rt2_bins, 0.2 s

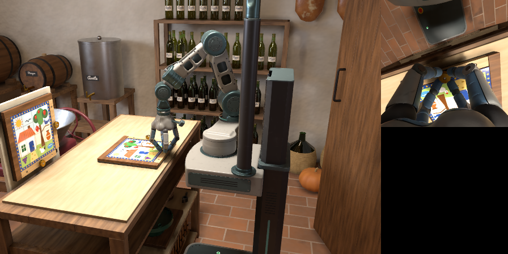R 317 -58 875, 0 0 -100, 90 44 0, 23, tips 0 -20 157, 21 0 157, 0 22 157, -21 0 157. Base. Camera -165 1301 1510, 24 -90 -35, -97 -26 0

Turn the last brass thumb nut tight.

0 128 128 127 129 127 41 242 128 128 128 128 128 128 128 128 128 128 128 128 128 128 128
